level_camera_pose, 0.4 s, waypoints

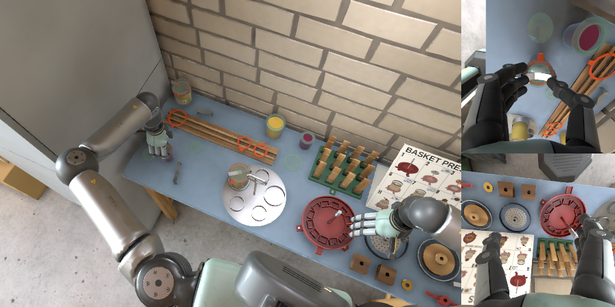R 422 1024 203, 0 100 -1, -97 0 24, 126, tips 0 -75 145, 23 74 147, 0 74 147, -23 74 147. L -269 1183 562, 0 100 0, 17 0 99, 29, tips 0 24 144, 23 -26 147, 0 -23 146, -23 -26 147. Base. Camera 1291, -1 91 41, 100 1 0
R606756301500600499403500524126t500500500i500500500m500500500r500500500 L433796391500600500517500599029t500500500i500500500m500500500r500500500 B500500500

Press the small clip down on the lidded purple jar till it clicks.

R605756301500600499403500524126 L433794391500600499517501599097t500533500i500483500m500467501r500482500
